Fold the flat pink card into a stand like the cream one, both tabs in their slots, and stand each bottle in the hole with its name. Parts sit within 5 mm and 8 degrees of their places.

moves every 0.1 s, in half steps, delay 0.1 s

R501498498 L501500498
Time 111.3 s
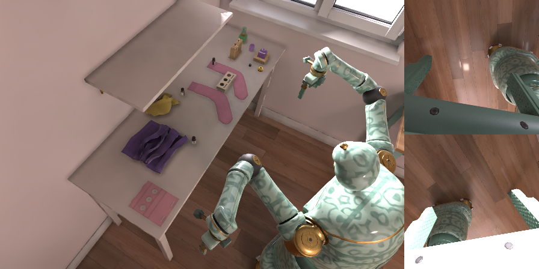C556 R639749483500600500577501563110e699722454 L518751306499600500578501563110e549723365

R501494498 L501494498
R502482497e500486496 L502484497e505484496
R504468498502500501500e501470491 L502472497502500501500e511472493
R505456496e501456487 L505460496e515464490
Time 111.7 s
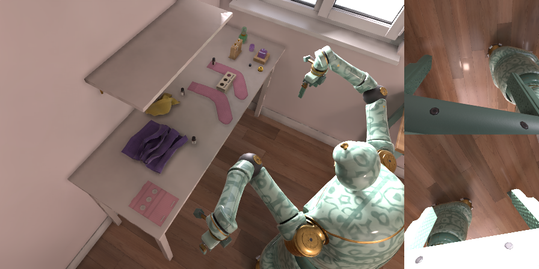C556 R639746483499600500577501563110e699719453 L518747306499600500578501563110e550719364

R502450497e497448485 L505452496e518458489
R501446498e493444484 L501446498e519450488
R500444500e495444485 L498444499e519448488
R501452498e495450485 L501452498e516456488
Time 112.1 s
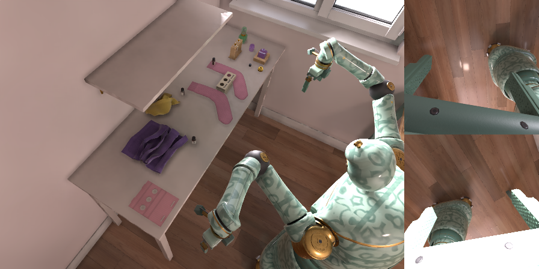C556 R639735483499600500577501563110e699709450 L519737305499600500578501563110e553711362

R501456498e496452486 L501456498e515460490
R500456500e496452486 L500456500e515460490
R500454500e495452485 L500454500e515458490
R500454500e494452487 L500454500e512458491
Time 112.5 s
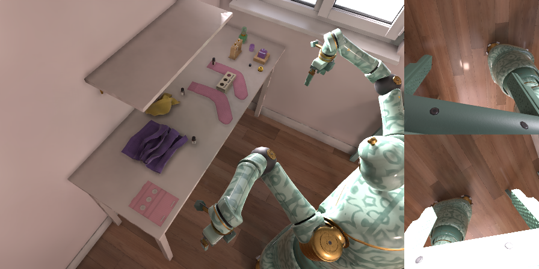C556 R639724483499600500577501563110e697695446 L519725305499600500578500563110e557699359

R500462500e495458488 L500462500e511464493
R500466500e496464491 L500466500e510470492
R500462500e494460490 L498462499e510466492
R500458500e494452487 L498458499e512460491
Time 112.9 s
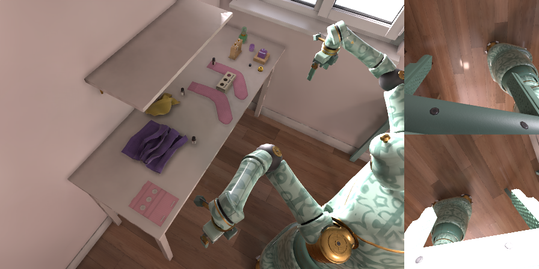C556 R639716483499600500577501563110e696688444 L519718305499600500578500563110e559693357

R500462500e493454489 L500462500e511464493
R500474500e496464491 L500472500e510474494
R501486503e498480496 L499484502498500499500
R499496502e496492500
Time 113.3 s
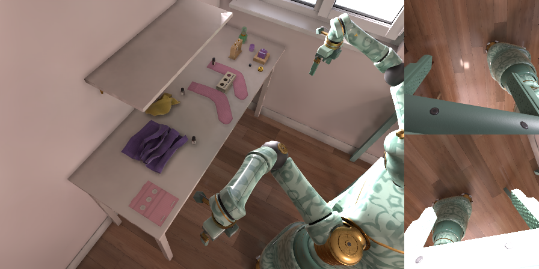C556 R639709483499600500577501563110e694678442 L518711306499600500578501563110e561685355

hold
R500498500500500500500
hold
L501498498
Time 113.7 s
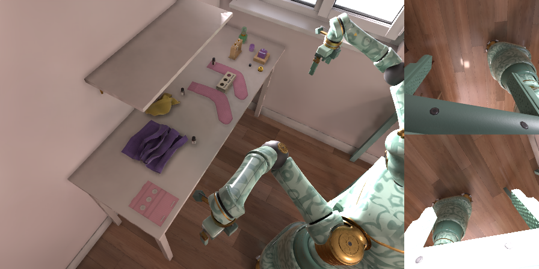C556 R638710483500600500577501563110e694678442 L518711306499600500578501563110e561685356

hold
R498500499500496500500
R492504498499490502500
R486508496501484503500
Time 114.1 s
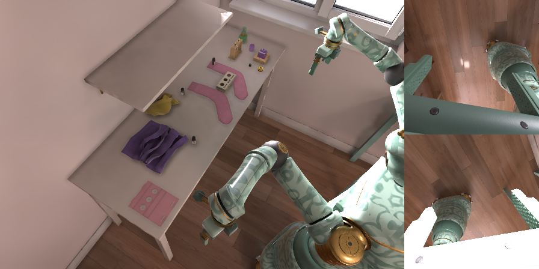C556 R638710483499600499575501566110e693678442 L518711306499600500578501563110e561685356

R479514497501476505500
R468520495502466508500
R460526493501458510500e490510501
R452530491503454511500e487512502
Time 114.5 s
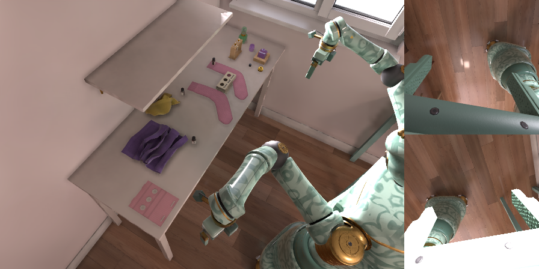C556 R632714483495600500560503580110e692680442 L518711306499600500578501563110e561685356

R445532487503448515500e488516505
R436536483505440519500e489522503
R425538477505436524500e485524503
R417540468506434529500e484528504
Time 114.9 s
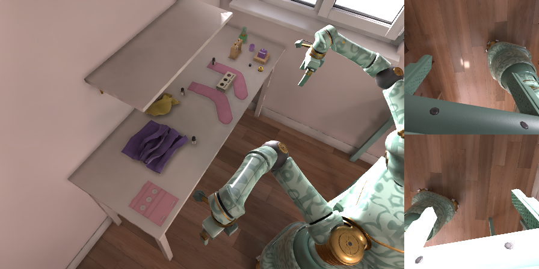C556 R619722480483598498520505598110e689684443 L518711306499600500578501563110e561685355

R409540461508432535500e483538506
R403536452509430540500e482536503
R398536445510432545500e480538502
R393526437514434552500e481542501
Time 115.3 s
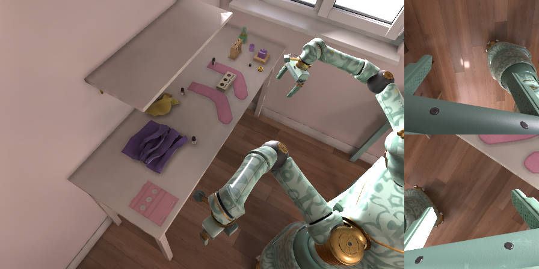C556 R598731471460591489468497595110e684691444 L518711306499600500578501563110e561685356

R392520430515438557500e481548501
R393512429517446563500e482550499
R396502428516456567500e483552497
R403492432519466571500e484554495
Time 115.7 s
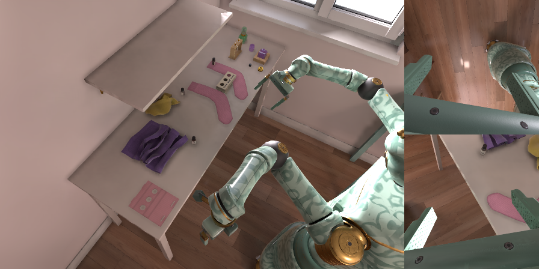C556 R571735455429565474438459567110e678703443 L518711306499600500578501563110e561685356

R411486441521476570500e486556492
R421482454522490569500e485558489
R430482469522504566500e487562486
R444488486523516560500e488562484
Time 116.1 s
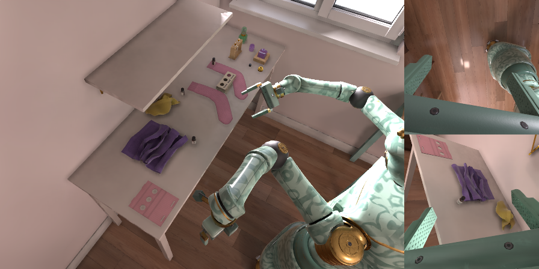C556 R554732445409532473458426552110e675712442 L518711306499600500578501563110e561685356

R455500502525528549500e489562482
R469514517524540535500e492564479
R480528530520548521500e493560477
R491538543513552510500e489554475
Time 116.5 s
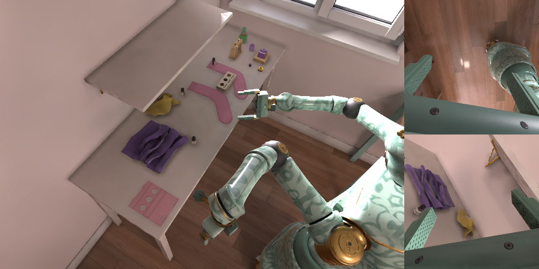C556 R545734448400503504499408540110e672728437 L518711306499600500578501563110e561685356

R502552557499556495500e485544475
R508554565483558485500e481528477
R515562562468556479500e474516480
R524570551462552473500e472508484
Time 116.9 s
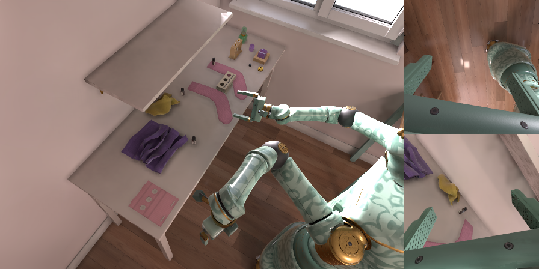C556 R546745460409511539508411545110e669734433 L518711306499600500578501563110e561685356

R530576532461546468500e472504484
R536582510459538462500e472504484
R540586486459530460500e473502482
R543584470461524456500e475502483
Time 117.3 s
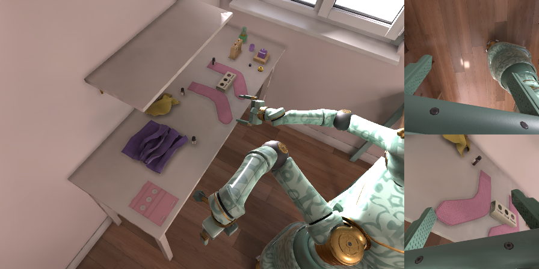C556 R553763465431547556506427568110e663736430 L518711306499600500578501563110e561685356

R545576455462516454500e475500483
R545566443463508456500
R545554436465502457500
R545544431467496458500
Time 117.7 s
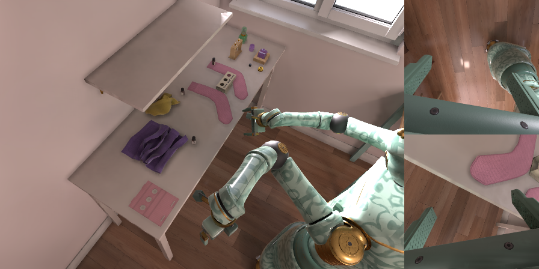C556 R563781452460583540490453588110e657737425 L518711306499600500578501563110e561685356

R543534430469492461500
R540526431472488465500
R536516435475486467500
R532508442478486471500
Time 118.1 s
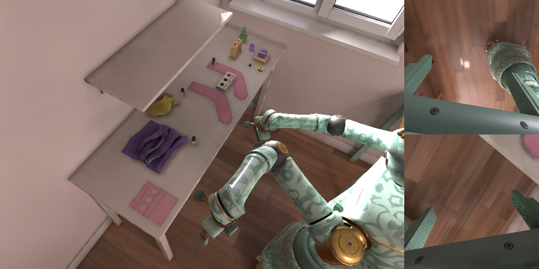C556 R571787436482597518472478593110e654737422 L518711306499600500578501563110e561685356

R528504449479486476500
R524500454482484480500
R522498462484486484500
R517498471486488487500
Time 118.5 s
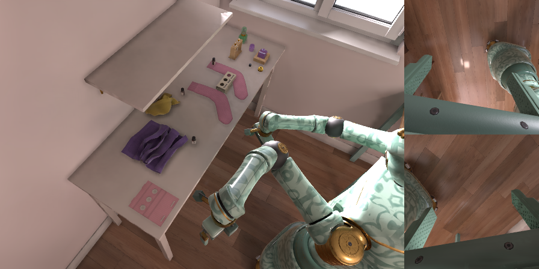C556 R577788426496600502459496591110e651737421 L518711306499600500578501563110e561685356

R514498476490490489500
R510496483493492492500
R506496490496496495500
R503498495
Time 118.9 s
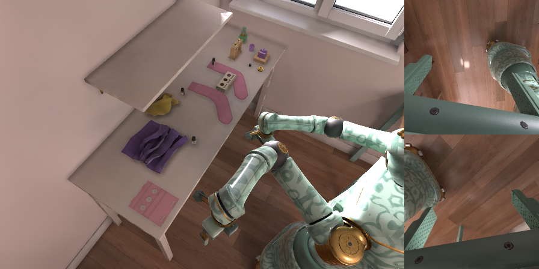C556 R579787422502600496453504588110e650736420 L518711306499600500578501563110e561685356

hold
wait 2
L501498494497498501500
L502498485493496500500
L504498470487494499500
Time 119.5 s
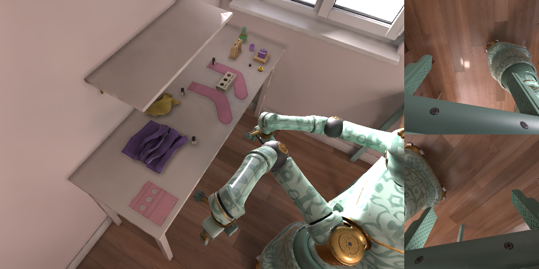C556 R579787422502600496453504588110e650736420 L518711305499600498577502564110e561686355

L504494454479490497500
L506490441470484496500
L509482429462482498500
L514470420453478498500e471552483
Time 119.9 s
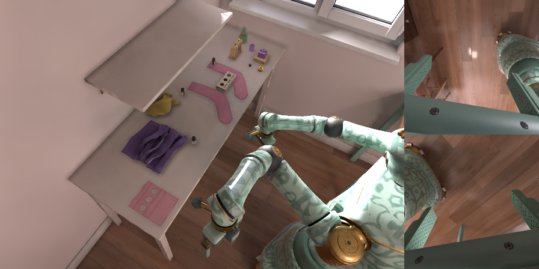C556 R579787422502600496453504588110e650736420 L519709296501599483572511568110e557691354

L522458415444476497500e469560477
L526440416435474497500e466572471
L530422425426472496500
L534402441418472498500
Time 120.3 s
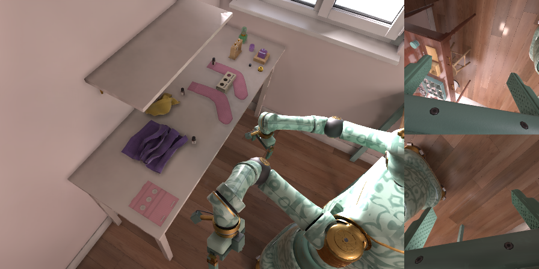C556 R579787422502600496453504588110e650736420 L522700278508583445560540570110e550704349

L538384467408472499500
L537370501399474499500
L532364544392478499500e484598424
L526370594383482501500e492596414
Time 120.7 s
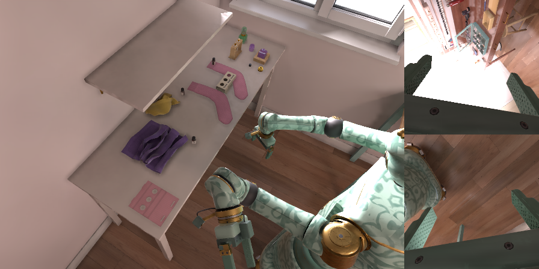C556 R579787422502600496453504588110e650736420 L530672272525522406546583531110e542729332

L518390645374486501500e496594400
L510428693369490498500e501586387
L503482733365496498500e509576378
L501548760360504494500
